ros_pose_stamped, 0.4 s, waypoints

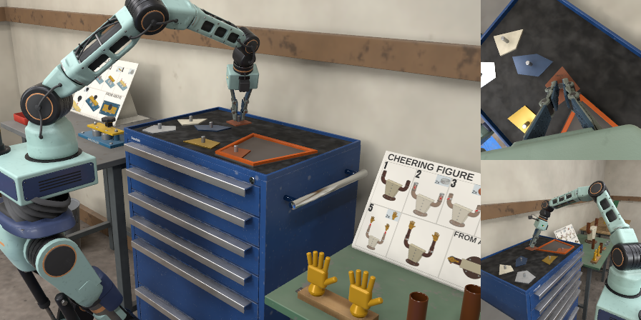R 637 -118 74, 25 34 -91, 81 -58 0, 12. Base. Camera -582 -1319 501, 67 66 -33, 70 -71 0
pose: {position: {x: 0.6367, y: -0.1179, z: 0.0742}, orientation: {x: -0.869, y: -0.446, z: -0.192, w: 0.099}}
gripper: {position: 0.0119}
base: {forward: 0.0000, left: 0.0000, turn_left: 0.000}

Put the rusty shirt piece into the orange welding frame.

pose: {position: {x: 0.6140, y: -0.1430, z: 0.0821}, orientation: {x: -0.960, y: -0.178, z: -0.212, w: 0.042}}
gripper: {position: 0.0000}
base: {forward: -0.0002, left: 0.0000, turn_left: 0.000}
